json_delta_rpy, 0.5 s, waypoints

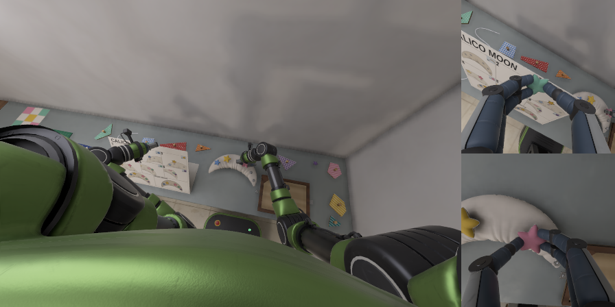R 478 -11 78, 13 1 -99, 19 -98 2, 22, tips 0 -31 145, 12 7 146, -12 9 147. L 369 437 332, 57 15 -81, 40 -91 11, 14, tips 0 16 145, 12 -15 146, -12 -15 146. Base. Head 11 64. Camera 94 13 985, 43 8 -90, 19 -98 0

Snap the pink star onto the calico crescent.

{"right": {"position": {"x": -0.3, "y": 0.1, "z": -23.8}, "rotation": {"roll": 0.1, "pitch": -0.2, "yaw": -0.1}, "grip": 0.05, "thumb": {"thumb_x": 0.0, "thumb_y": 32.5, "thumb_z": -12.6}, "index": {"index_x": 0.0, "index_y": -22.8, "index_z": -12.6}, "middle": {"middle_x": 0.0, "middle_y": -24.3, "middle_z": -13.3}}, "left": {"position": {"x": -1.4, "y": -0.4, "z": 0.7}, "grip": 0.00, "thumb": {"thumb_x": 0.0, "thumb_y": -13.2, "thumb_z": -5.1}, "index": {"index_x": 0.0, "index_y": 13.7, "index_z": -5.8}, "middle": {"middle_x": 0.0, "middle_y": 11.8, "middle_z": -4.9}}}
